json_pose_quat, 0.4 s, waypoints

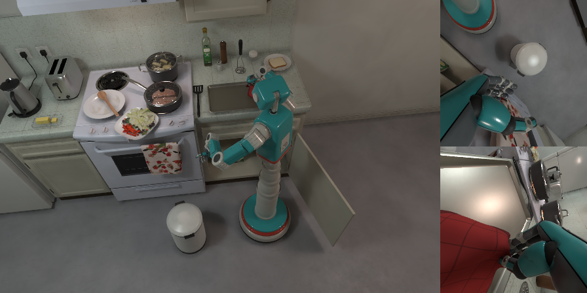R 398 -311 992, 19 -15 -97, 70 71 3, 2, tips 7 16 81, 14 27 81, 2 29 83, -8 29 81, -17 30 72. L 346 269 849, 42 84 -34, 23 27 94, 44, tips 10 -4 82, 14 -58 82, 3 -58 83, -8 -58 80, -18 -60 72. Camera -499 966 2346, 42 -45 -79, -77 -64 -5
{"right": {"position": [0.398, -0.311, 0.992], "rotation": [0.115, 0.377, 0.919, -0.033], "gripper": 0.002, "thumb": [0.007, 0.016, 0.081], "index": [0.014, 0.027, 0.081], "middle": [0.002, 0.029, 0.083], "ring": [-0.008, 0.029, 0.081], "little": [-0.017, 0.030, 0.072]}, "left": {"position": [0.346, 0.269, 0.849], "rotation": [0.107, 0.224, 0.789, 0.562], "gripper": 0.044, "thumb": [0.010, -0.004, 0.082], "index": [0.014, -0.058, 0.082], "middle": [0.003, -0.058, 0.083], "ring": [-0.008, -0.058, 0.080], "little": [-0.018, -0.060, 0.072]}}

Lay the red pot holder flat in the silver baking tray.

{"right": {"position": [0.450, -0.268, 0.984], "rotation": [0.117, 0.376, 0.918, -0.032], "gripper": 0.000, "thumb": [0.012, 0.039, 0.073], "index": [0.011, 0.018, 0.075], "middle": [0.004, 0.022, 0.079], "ring": [-0.008, 0.028, 0.081]}, "left": {"ring": [-0.008, -0.059, 0.080], "little": [-0.018, -0.059, 0.072]}}
